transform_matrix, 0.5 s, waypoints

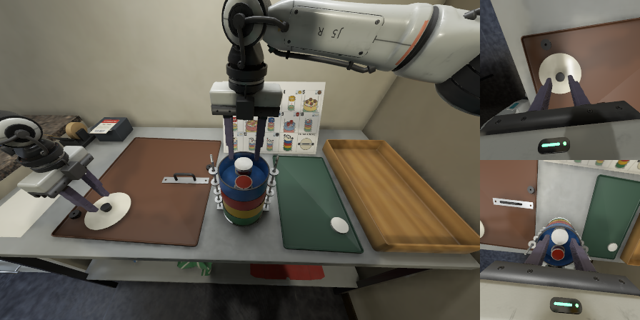R 453 -11 224, 0 0 -100, -6 -100 0, 54. L 409 434 68, 0 -1 -100, 100 -5 0, 42. Base. Head 0 45. Camera 151 0 502, 71 0 -71, 0 -100 0
right matrix: 0.998 -0.061 -0.005 0.453 -0.061 -0.998 0.004 -0.011 -0.005 -0.003 -1.000 0.224; gripper: 0.054
left matrix: 0.054 0.999 -0.002 0.409 0.999 -0.054 -0.007 0.434 -0.007 -0.002 -1.000 0.068; gripper: 0.042
base: 0.000 0.000 0.000
head: -0.001 0.786

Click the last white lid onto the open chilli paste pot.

right matrix: 0.932 -0.362 -0.003 0.461 -0.362 -0.932 -0.004 -0.096 -0.001 0.004 -1.000 0.232; gripper: 0.066
